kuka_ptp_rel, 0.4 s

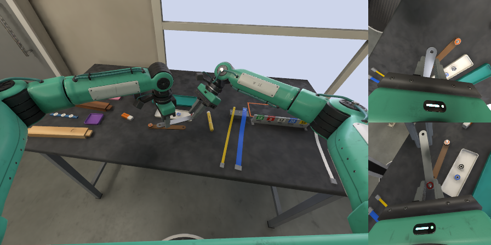R joints 76 30 -81 78 -63 76 -74, 632 -58 86, -28 59 -76, 90 43 0, 21. L joints 87 26 -90 98 87 -88 7, 578 59 92, 0 0 -100, 91 42 0, 24. Torso joints 624. Camera 136 -3 564, 68 -2 -73, -3 -100 0

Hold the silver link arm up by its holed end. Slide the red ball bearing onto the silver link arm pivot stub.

R: PTP_REL {A1 -0.10, A2 0.01, A3 -0.02, A4 0.06, A5 -0.17, A6 -0.20, A7 -0.11}
R: GRIP(0.4)
L: GRIP(0.2)
